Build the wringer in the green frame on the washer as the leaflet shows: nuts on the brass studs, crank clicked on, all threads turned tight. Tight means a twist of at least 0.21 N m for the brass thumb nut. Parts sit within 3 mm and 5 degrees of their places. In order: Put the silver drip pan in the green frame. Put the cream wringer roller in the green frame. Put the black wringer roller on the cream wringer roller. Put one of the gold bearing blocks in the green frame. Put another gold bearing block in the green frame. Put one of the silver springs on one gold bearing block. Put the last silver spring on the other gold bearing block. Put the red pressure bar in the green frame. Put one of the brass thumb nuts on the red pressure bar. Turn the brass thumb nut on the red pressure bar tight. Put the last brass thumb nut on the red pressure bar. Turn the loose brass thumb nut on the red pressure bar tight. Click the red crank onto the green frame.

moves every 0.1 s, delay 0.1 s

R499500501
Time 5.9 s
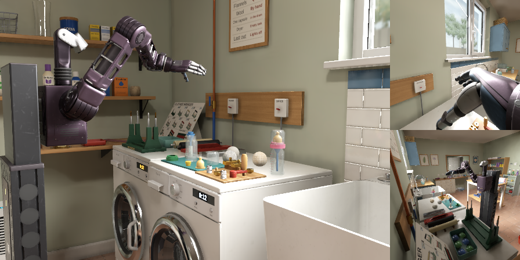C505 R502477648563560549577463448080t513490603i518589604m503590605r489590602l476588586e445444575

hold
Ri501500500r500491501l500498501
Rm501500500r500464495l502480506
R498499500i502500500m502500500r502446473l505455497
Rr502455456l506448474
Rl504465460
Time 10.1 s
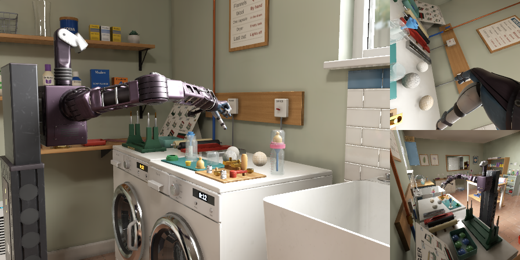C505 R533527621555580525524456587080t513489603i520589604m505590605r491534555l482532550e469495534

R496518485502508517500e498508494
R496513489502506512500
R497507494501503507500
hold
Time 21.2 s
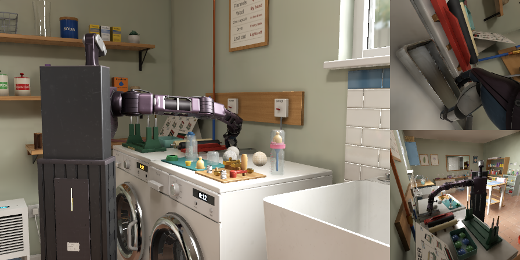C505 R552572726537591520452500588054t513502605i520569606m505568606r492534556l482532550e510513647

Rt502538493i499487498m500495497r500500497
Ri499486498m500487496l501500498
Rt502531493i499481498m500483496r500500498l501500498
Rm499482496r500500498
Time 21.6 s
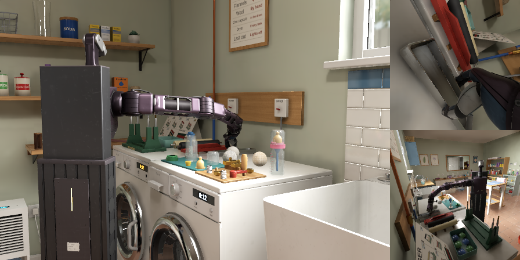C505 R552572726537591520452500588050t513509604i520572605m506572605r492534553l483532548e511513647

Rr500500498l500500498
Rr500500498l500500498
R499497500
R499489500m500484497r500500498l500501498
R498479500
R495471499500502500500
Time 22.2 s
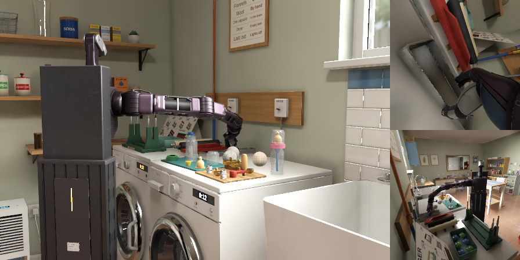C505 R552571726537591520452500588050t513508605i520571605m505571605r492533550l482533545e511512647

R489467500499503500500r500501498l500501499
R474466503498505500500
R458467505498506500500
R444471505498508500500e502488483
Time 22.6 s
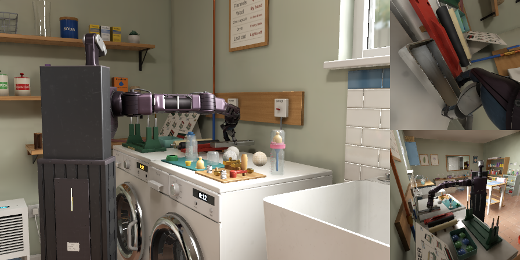C505 R548559726538591517455502590050t513508605i520571605m505571605r492534548l482534544e512507642

R438477504497509500500e501491489
R436483504498509500500i498483498r500501499l500501499e500493495
R435488502500510500500e500496500
R436491501502510500500e499495505
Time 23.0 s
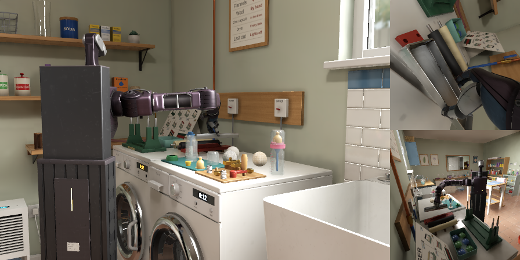C505 R525549728540591510466505594050t513508605i520571605m505571605r492535548l482534543e513503636

R438494500503510500500
R447496499503510500500
R456498499503508501500
R469499499502506501500
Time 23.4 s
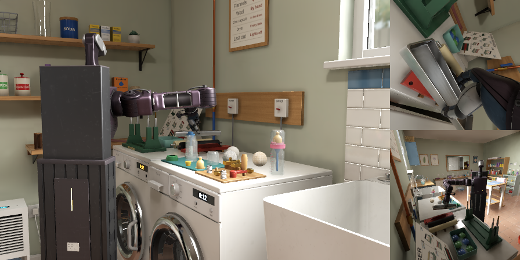C505 R501547728542590507479502598050t513508605i519571605m505571605r492535547l482535543e512501640

R478499499501504500500
R489499499
hold
hold
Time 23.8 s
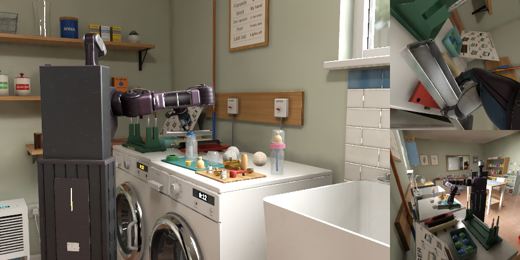C505 R491547727542590506486500599050t513508605i519571605m505571605r492535547l482535543e511500644

hold
B503504494
B509512484
B515522473
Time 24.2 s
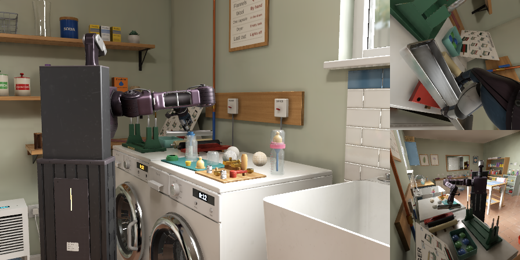C505 R492547727542591506487500599050t513508605i519571605m505571605r492535547l482535543e511500644

B522530462
R496499502 B527537452
B533543443
B536547437
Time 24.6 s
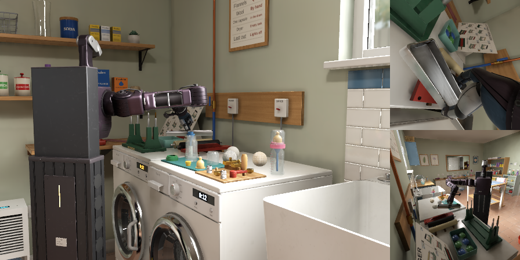C505 R493546726543590501499500600050t513508605i519571605m505571605r492535547l482535543e503500642

B540551432
B542554429
B542554428
B542554428
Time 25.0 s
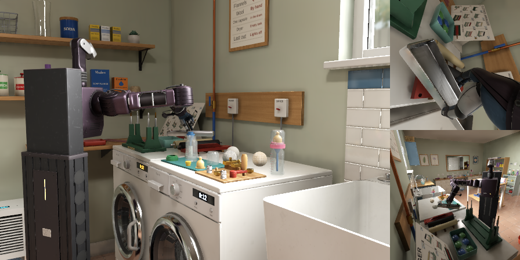C505 R494546724542590492519500598050t513508605i519571605m505571605r492535547l482535543e488500639

B540552431
B537548436
B533542443
B528537451
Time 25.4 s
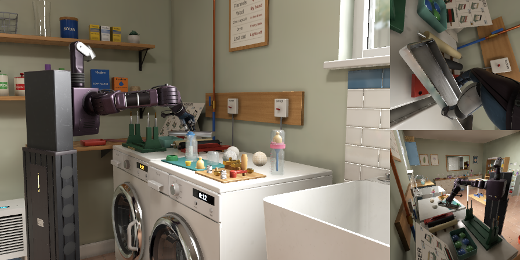C505 R495547722540590484538500593050t513508605i519571605m505571605r492535547l482535543e472500640

B523531460
B517523470
B510514481
hold
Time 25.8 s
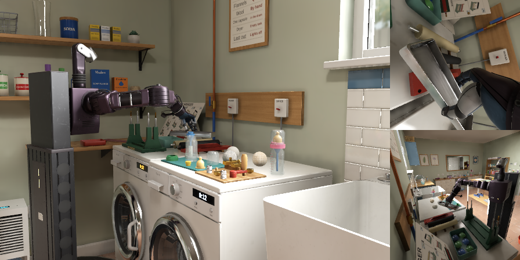C505 R496547721537590479548500588050t513508605i519571605m505571605r492535547l482535543e462500642

hold
hold
hold
hold
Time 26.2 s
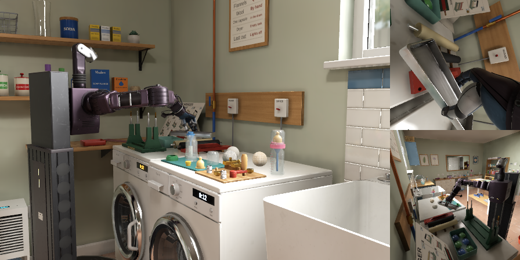C505 R496547720537591479548500588050t513508605i519571605m505571605r492535547l482535543e461500642

hold
hold
R498498501
R493490506499502500500
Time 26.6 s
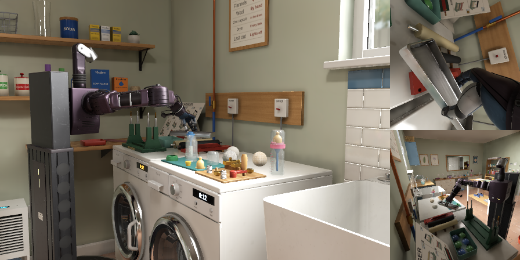C505 R496547720537590479548500588050t513508605i519571605m505571605r492535547l482535543e461500642

R488481513498505500500
R481470524496509500500e508474533
R477462533494512500500e507458549
R473456539493514500500e499442560
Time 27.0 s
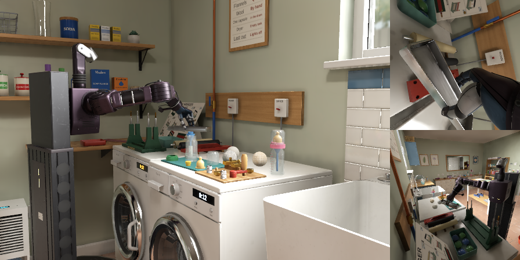C505 R491538727535590473556503583050t513508605i519571605m505571605r492535547l482535543e464495649

R471454542494514500500e486432563
R468455542495511500500e474434560
R466457542497508500500e467443554
R462462542500504501500e461450547
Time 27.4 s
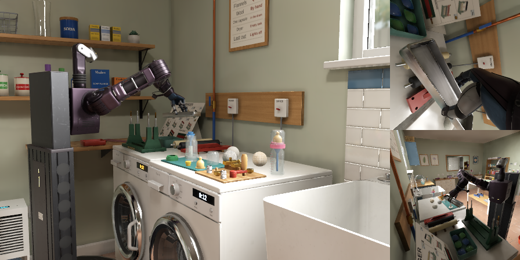C505 R479521743529587460569510572050t513508605i519571605m505571605r492535547l482535543e459470674

R458466542503501501500e454453541
R452472540506499500500e456463533
R448477538507498499500e463474528
R444486534508498499500e462479526
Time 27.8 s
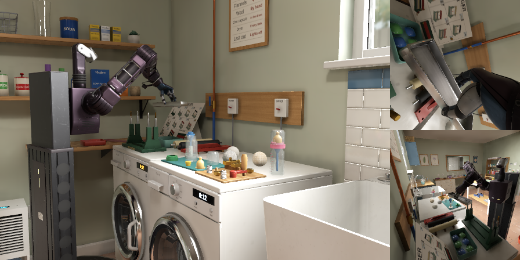C505 R462508760527589464570507571050t513508605i519571605m505571605r492535547l482535543e442452692

R442493531508501499500e460483528
R440500528505507499500e458490534
R443505526502512499500e460498540
R453510521500515499500
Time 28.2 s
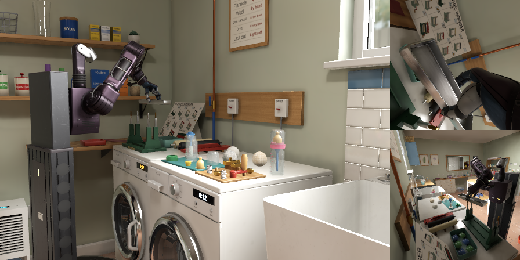C505 R439506772527591470574500567050t513508605i519571605m505571605r492535547l482535543e426445704

R463513516499515499500e466508536
R476513510498512500500e472508526
R485510506499507500500t501531493i500483498r499501500e481506517
R493505503e492503508
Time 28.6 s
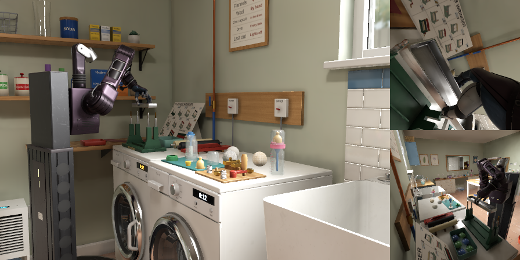C505 R425511778522591464585500552050t513508605i519571605m505571605r492535547l482535543e412447718

Re498501503
R500500499500500500500
hold
hold
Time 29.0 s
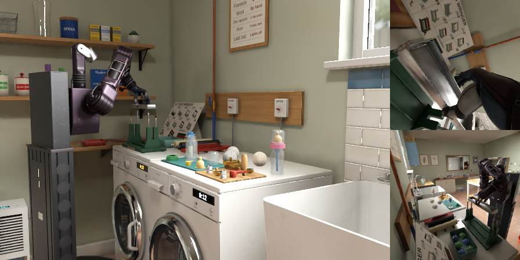C505 R425512779522591463586500551050t513508605i521571605m506571605r491536547l482535543e410448720

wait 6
R499508498499501501500
R499518498498501502500
R499525499e511512510
R499528500t503531493i498483498e514514511
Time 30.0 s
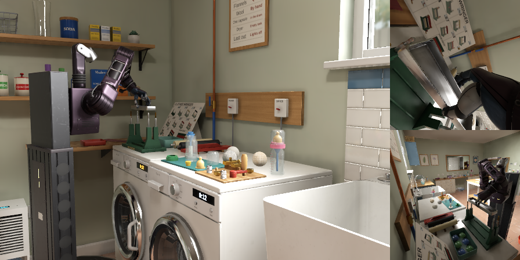C505 R425516778520590462586502550050t513508605i521571605m506571605r491536547l482535543e411449721

R500529499e514515511
R499530499e513516511
R499529500e512518512
R499529500e510518512
